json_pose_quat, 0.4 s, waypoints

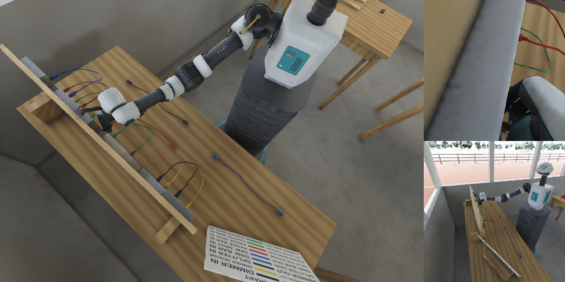R 568 -578 171, 44 16 -88, -36 -87 -34, 1, tips 15 35 106, 18 57 108, 7 45 63, -10 43 56, -22 42 51. Base. Camera 741 -80 1009, -38 -8 -92, -44 89 11
{"arm": {"position": [0.568, -0.578, 0.171], "rotation": [0.132, -0.945, 0.219, -0.204], "gripper": 0.001, "thumb": [0.015, 0.035, 0.106], "index": [0.018, 0.057, 0.108], "middle": [0.007, 0.045, 0.063], "ring": [-0.010, 0.043, 0.056], "little": [-0.022, 0.042, 0.051]}, "base": [0.000, 0.000, 0.000]}

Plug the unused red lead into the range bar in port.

{"arm": {"position": [0.572, -0.579, 0.173], "rotation": [0.134, -0.947, 0.206, -0.208], "gripper": 0.000, "thumb": [0.020, 0.058, 0.091], "index": [0.024, 0.035, 0.091], "middle": [0.007, 0.044, 0.063], "little": [-0.021, 0.041, 0.051]}}
